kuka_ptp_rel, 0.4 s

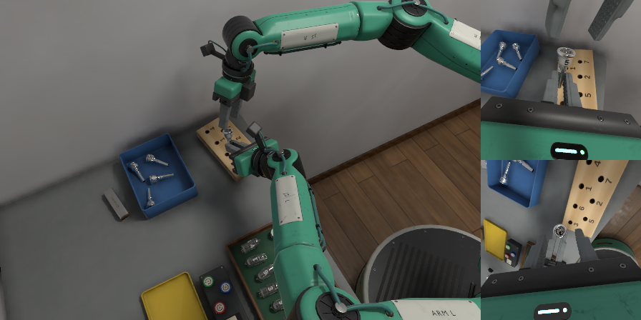R joints 106 3 -95 46 -66 81 -133, 757 55 190, 8 31 -95, -5 -95 -32, 46. L joints 116 31 -125 105 32 -38 82, 739 86 120, 82 -31 -47, -44 -88 -19, 10. Torso joints 449. Camera 427 544 921, 29 -45 -84, -89 -45 -7

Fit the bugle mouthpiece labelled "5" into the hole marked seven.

R: PTP_REL {A1 -2.19, A2 -0.83, A3 -0.59, A4 0.25, A5 -1.12, A6 -2.30, A7 0.42}
L: GRIP(0.0)
